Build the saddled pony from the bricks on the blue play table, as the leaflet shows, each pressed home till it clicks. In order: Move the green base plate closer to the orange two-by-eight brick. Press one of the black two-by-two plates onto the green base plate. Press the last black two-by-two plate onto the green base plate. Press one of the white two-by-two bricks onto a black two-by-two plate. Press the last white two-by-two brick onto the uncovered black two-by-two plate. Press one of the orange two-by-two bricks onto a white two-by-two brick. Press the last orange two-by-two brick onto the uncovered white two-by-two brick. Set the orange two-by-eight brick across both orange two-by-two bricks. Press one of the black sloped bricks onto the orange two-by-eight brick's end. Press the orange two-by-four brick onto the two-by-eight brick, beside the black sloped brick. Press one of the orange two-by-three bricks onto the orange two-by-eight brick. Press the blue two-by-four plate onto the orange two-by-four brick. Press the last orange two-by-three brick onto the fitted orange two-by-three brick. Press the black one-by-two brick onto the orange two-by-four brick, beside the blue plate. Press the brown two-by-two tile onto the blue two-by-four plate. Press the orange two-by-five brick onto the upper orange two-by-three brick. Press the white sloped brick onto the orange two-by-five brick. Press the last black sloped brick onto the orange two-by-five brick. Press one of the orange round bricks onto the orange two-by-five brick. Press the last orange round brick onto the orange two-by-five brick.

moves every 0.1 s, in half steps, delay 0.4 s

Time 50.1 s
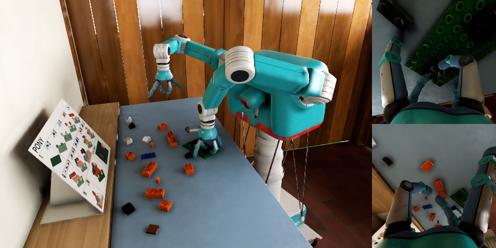C526 R467614579500600500564500423012t500487611i596500609m500513611r404500609e488565649 L516662513500600501441499581027t500520610i576500621m500480610r424500621e540555471

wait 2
L500504500t500493496m500512494
L500502500t500501500m500501500
L500500500t500502500m500499500
L500498500t500503500m500497500
Lt500503500m500497500
L502496500i501500499r499500499
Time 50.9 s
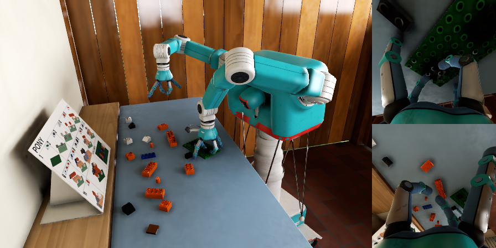C526 R467614579500600500564500423012t500487611i596500609m500513611r404500609e488565649 L516662513500600501441500581027t500520610i576500621m500480610r424500621e540556470

L502488500i502500499r498500499
L500480500
L500476500i509500496r491500496
L502478500t500501501i513500493m500499501r488500493
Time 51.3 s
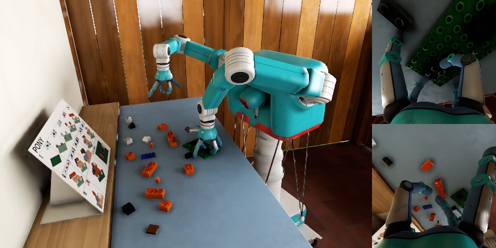C526 R466614579500600500564500423012t500487611i596500609m500513611r404500609e488565649 L516662513500600501441500581032t500523610i576500621m500477610r424500621e540556470

L502486500i511500493r489500493
Li510500492r490500493
L502496500i508500494
Lr495500496
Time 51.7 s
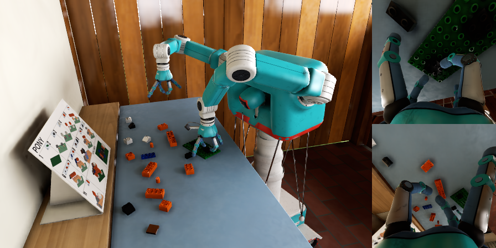C526 R466614579500600500564500423012t500487611i596500609m500513611r404500609e488565649 L516659513500600501441500581035t500524610i582500619m500476610r418500619e541554469

Lt500495500i504500497m500504500r496500497
Lt500488500i501500499m500512500
L502498500t500496498i499500500m500505497r499500500
Lt500499500i500500499m500502500r500500499
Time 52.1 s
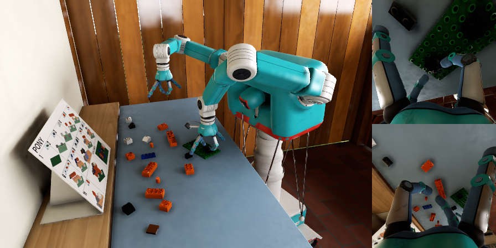C526 R466614579500600500564500423012t500487611i596500609m500513611r404500609e488565649 L516658513500600501441500581036t500525611i593500611m500476611r408500612e542553469

Lt500498500i501500499m500504500r500500499
Lt500498501m500503502r499500499
L501500502t500496500m500504500
Lt500498499i500500501m500503498
